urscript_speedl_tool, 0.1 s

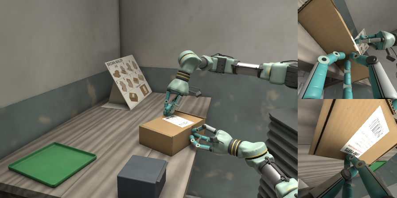R 96 368 1019, -33 92 -22, -55 -38 -74, 22, tips 0 34 130, 0 6 151, -15 8 156. L 186 420 898, -76 0 65, 0 -100 0, 14, tips 0 15 147, 13 -7 146, -13 -8 146. Base. Camera 1286, 0 29 96, 100 0 0

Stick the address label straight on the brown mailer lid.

speedl(in_tool([0.068, 0.000, -0.005, 0.00, 0.00, 0.00]), a=5) # right
rq_move(196) # right
set_thumb([0.000, 0.000, 0.000]) # right
set_index([0.013, 0.010, 0.003]) # right
set_middle([0.000, 0.000, 0.000]) # right
speedl(in_tool([-0.002, 0.002, -0.003, 0.00, 0.00, 0.00]), a=5) # left
rq_move(228) # left
set_thumb([0.000, 0.000, 0.000]) # left
set_index([0.000, 0.000, 0.000]) # left
set_middle([0.000, 0.000, 0.000]) # left
set_base([0.000, 0.000, 0.00])
